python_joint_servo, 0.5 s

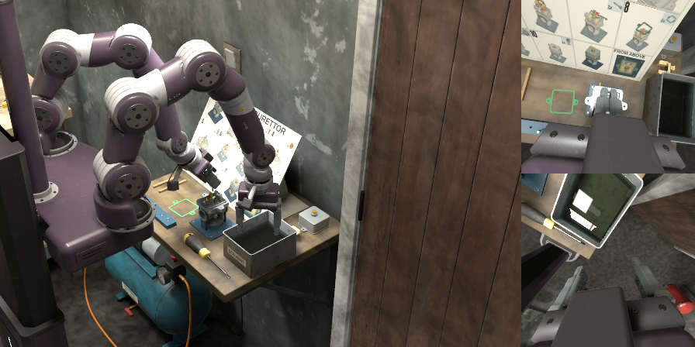R joints 15 13 43 102 0 21 -60, 373 -272 183, 1 0 -100, 70 -71 1, 79. L joints -37 25 48 98 48 -28 -13, 436 4 147, 58 1 -82, 0 -100 -1, 4. Torso joints 859. Base. Camera -500 -1341 1255, 53 64 -55, 77 -63 0
right.servo_j([0.257, 0.230, 0.750, 1.784, 0.001, 0.369, -1.039])
right.gripper.move(0.079)
left.servo_j([-0.645, 0.431, 0.831, 1.713, 0.840, -0.492, -0.229])
left.gripper.move(0.004)
torso.move(0.859)
base.move(0.000, 0.000, 0.000)

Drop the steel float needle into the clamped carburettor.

right.servo_j([0.257, 0.232, 0.749, 1.783, 0.003, 0.370, -1.042])
left.servo_j([-0.650, 0.448, 0.825, 1.696, 0.843, -0.490, -0.231])
left.gripper.move(0.005)
